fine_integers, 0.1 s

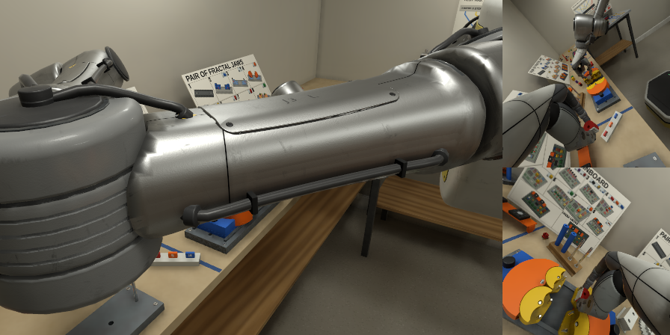R 566 -46 87, 1 0 -100, 100 -2 1, 10, tips 15 32 134, 16 68 136, 7 48 69, -11 46 61. L 589 274 183, 0 -1 -100, -9 100 -1, 8, tips 16 -33 134, 17 -65 136, 7 -48 68, -11 -46 61. Base. Camera 115 663 533, 46 -76 -45, -86 -52 0
56638,-4566,8659,22314,21974,131,1027,1543,3156,13415,1637,6808,13556,745,4798,6879,-1089,4634,6113,58934,27382,18310,1448,-31380,98,819,1559,-3258,13420,1667,-6548,13575,726,-4846,6847,-1072,-4567,6147,0,0,0

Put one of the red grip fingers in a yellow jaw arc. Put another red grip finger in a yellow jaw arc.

56607,-4437,8407,22314,21975,131,0,1443,3957,13215,1733,6102,13376,741,4806,6880,-1087,4638,6105,58931,27378,18313,1448,-31378,79,0,1509,-4059,13219,1774,-5759,13358,716,-4841,6916,-1069,-4497,6132,-1,10,0
